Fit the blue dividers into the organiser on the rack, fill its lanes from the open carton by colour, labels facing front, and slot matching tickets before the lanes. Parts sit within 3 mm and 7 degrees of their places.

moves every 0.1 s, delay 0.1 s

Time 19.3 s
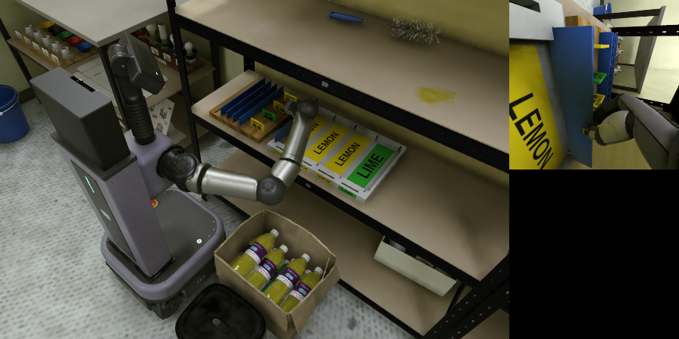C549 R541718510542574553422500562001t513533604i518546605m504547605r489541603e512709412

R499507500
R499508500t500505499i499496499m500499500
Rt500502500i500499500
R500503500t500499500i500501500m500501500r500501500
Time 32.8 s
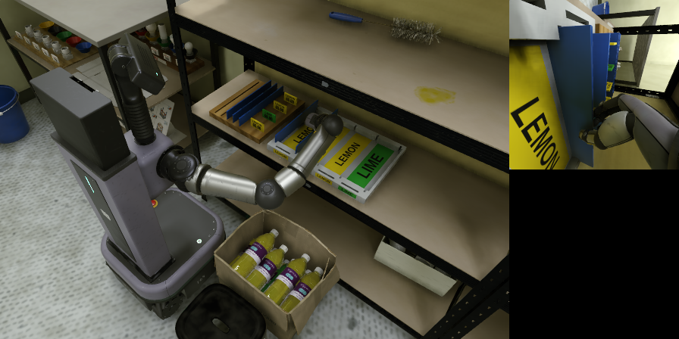C549 R558721495541575552423497564016t512525605i518554605m503554606r489554602e511710410

R493473500t500501499i500499500m500499499
R482468508
R469472519t500501500m500499500
R456482530
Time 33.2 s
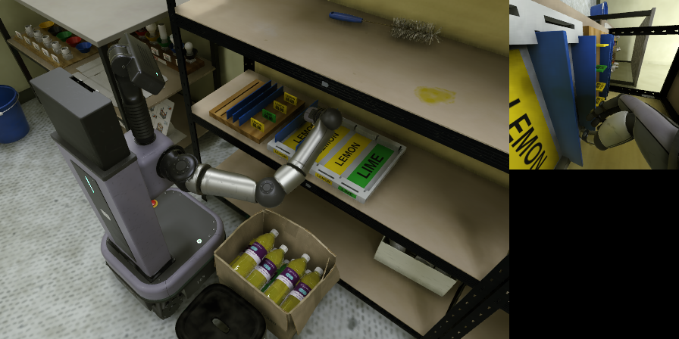C549 R554713497541575552423497564015t513526604i518553605m503553605r489554602e511708410

R447490538499500500500
R442496542
R440499544499500500500e504497512
R440499544499500500500e506496519
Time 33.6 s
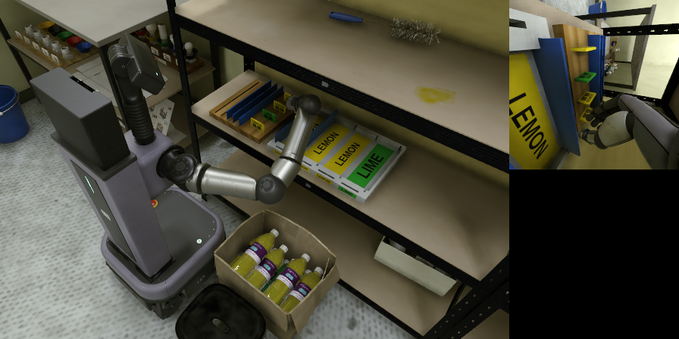C549 R539711508541575551423498564014t512526605i518553605m503553605r489554602e511707412

R440499544499500500500e506492523
R440499545499500500500e506489528
R440499544499500499500
R440500544
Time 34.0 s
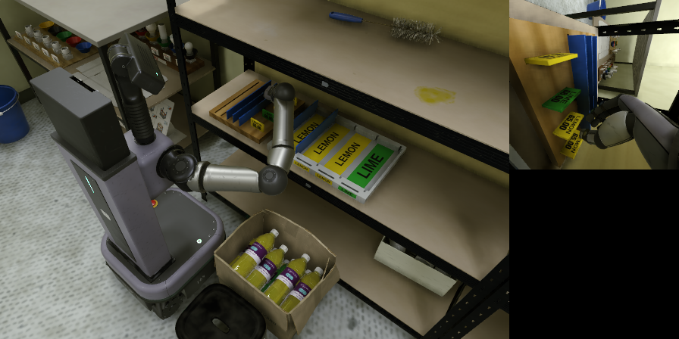C549 R520710522541576550424499565014t512526605i518553605m503553605r489554602e513705418

R441501544499500500500
R442508544
R447514541
R462514529
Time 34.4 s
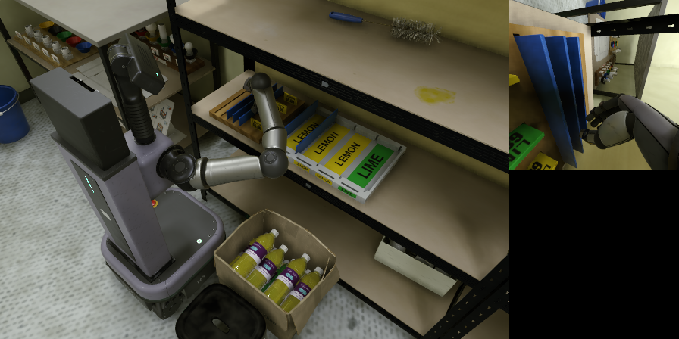C549 R502712536542576549424500565014t512526605i518553605m503553605r489554602e514699430

R479509516500499500500
R491503506
hold
hold
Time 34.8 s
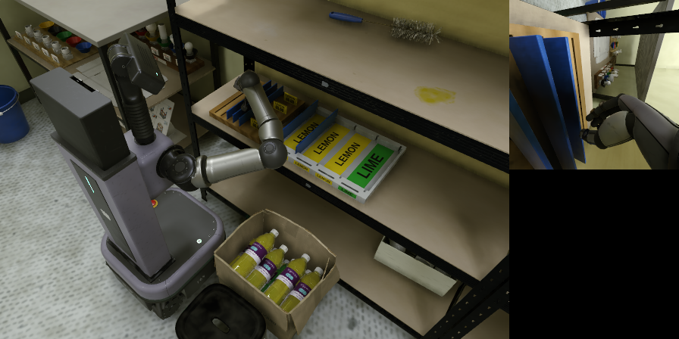C549 R494715542541577549423500564014t512526605i518553605m503553605r489554602e514697438

hold
R501505502
R502511503
R504516504
R503517504500501499500
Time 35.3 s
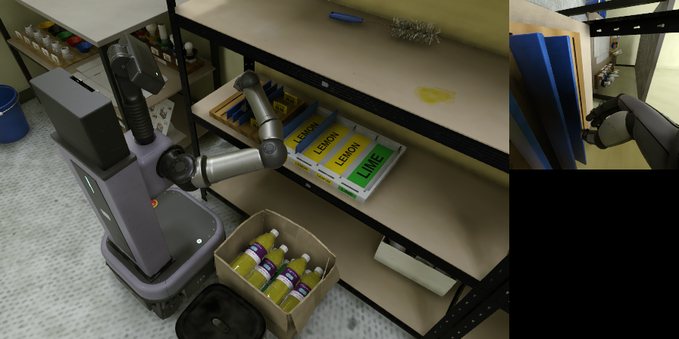C549 R495717543541577549423500564014t512526605i518553605m503553605r489554602e514698438

R502512503
hold
R500502501
Rt500505500i500497500m500495500r500496500
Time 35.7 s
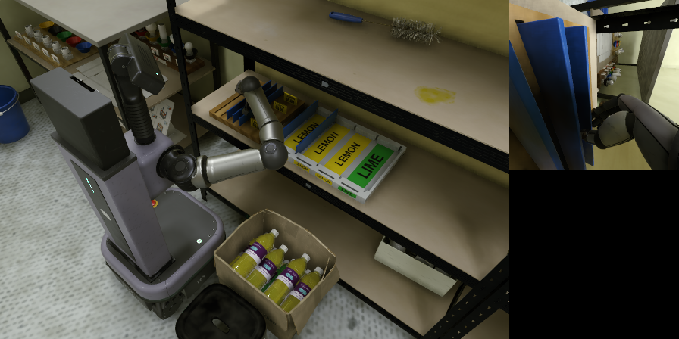C549 R496721544542576549424500565014t512526605i518553605m503553605r489554602e514698438

Rt500506500i500496500
Rt500506500i500496500m500494500r500496500
Rt500506500i500495500m500494500r500495500
Rt500506500i500495500m500494500
